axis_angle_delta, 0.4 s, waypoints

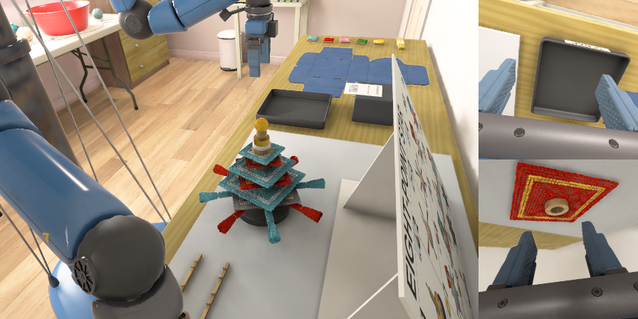R 612 -473 78, 53 -46 -71, 66 75 -1, 54. L 435 320 162, 0 0 -100, 0 100 0, 94. Base. Camera 664 -502 473, -28 75 -59, 95 31 -6

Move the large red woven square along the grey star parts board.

right position: 0.4 -0.3 -1.2; rotation: 0.28 -0.83 -0.49 0.5
left position: 0.0 0.0 0.0
base: 0.0 0.0 0.0
